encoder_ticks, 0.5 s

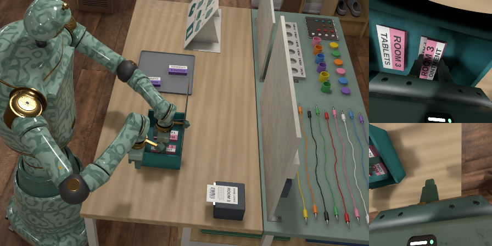R joints 73 48 -63 115 124 -130 109, 449 -223 150, 1 0 -100, -1 -100 0, 0. L joints 66 -3 -64 63 88 -118 95, 528 -27 32, 1 -1 -100, -1 -100 1, 35. Torso joints 289. Base. Camera 611 -1272 1476, 0 70 -72, 100 7 6
2878,2595,1335,3361,3455,568,3290,0,2803,2017,1322,2769,3044,710,3124,35,289,0,0,2048

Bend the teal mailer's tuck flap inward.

2878,2595,1335,3362,3455,568,3290,0,2816,2023,1326,2789,3074,679,3150,50,289,0,0,2048
